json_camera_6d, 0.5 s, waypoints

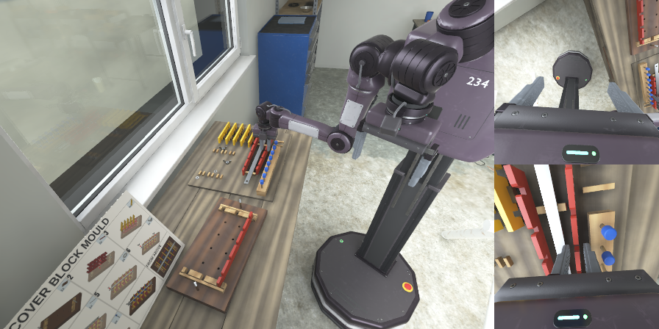R 90 -83 1277, 5 75 66, 94 18 -28, 23. L 286 2 539, 6 75 66, -69 -45 57, 110. Base. Camera 854, -5 -75 -66
{"right": {"position": [0.090, -0.083, 1.277], "rotation": [0.328, -0.640, 0.695, 0.943, 0.179, -0.280], "gripper": 0.023}, "left": {"position": [0.286, 0.002, 0.539], "rotation": [-0.724, 0.488, -0.487, -0.688, -0.454, 0.567], "gripper": 0.110}, "base": [0.000, 0.000, 0.000]}

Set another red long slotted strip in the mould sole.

{"right": {"position": [0.092, -0.069, 1.289], "rotation": [0.336, -0.641, 0.690, 0.940, 0.187, -0.284], "gripper": 0.023}, "left": {"position": [0.285, 0.002, 0.539], "rotation": [-0.724, 0.489, -0.487, -0.688, -0.454, 0.567], "gripper": 0.110}, "base": [0.000, 0.000, 0.000]}
